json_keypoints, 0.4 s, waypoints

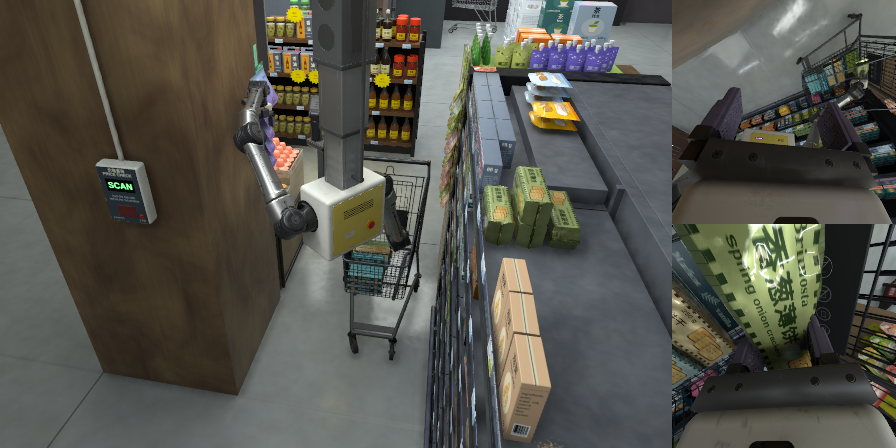R 374 -601 685, 34 -46 -82, 45 -69 57, 50. L 557 5 1361, 0 0 -100, 0 -100 0, 94. Base. Camera -1234 1083 2203, 64 -54 -55, -65 -76 -1
{"right": {"points": [333.7, -546.3, 784.0, 358.5, -577.0, 665.3, 390.4, -625.2, 705.3]}, "left": {"points": [557.0, 5.1, 1481.5, 557.0, -52.0, 1361.5, 556.9, 62.0, 1361.4]}, "base": [0.0, 0.0, 0.000]}

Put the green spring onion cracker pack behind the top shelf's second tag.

{"right": {"points": [307.2, -505.8, 841.3, 344.7, -568.1, 740.1, 362.4, -606.2, 792.3]}, "left": {"points": [556.9, 4.6, 1481.6, 557.0, -52.4, 1361.6, 557.0, 61.6, 1361.6]}}
